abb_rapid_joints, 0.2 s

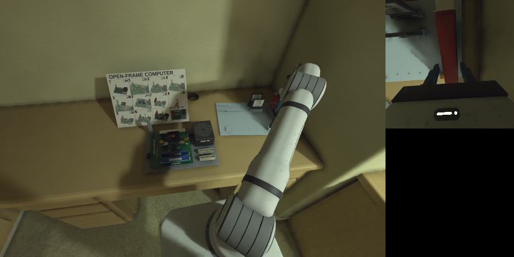R joints 43 65 51 0 65 -32, 595 -493 109, -1 0 -100, -17 -98 0, 52. Torso joints 514. Camera -1 135 778, 63 -12 -77, -19 -98 0
MoveAbsJ [42.5,64.7,50.8,-0.5,64.8,-32.4], vmax, fine, tool0;
g_MoveTo 51.8;
Set_torso [513.7];

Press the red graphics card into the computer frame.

MoveAbsJ [42.6,65.8,51.1,-0.5,63.3,-32.4], vmax, fine, tool0;
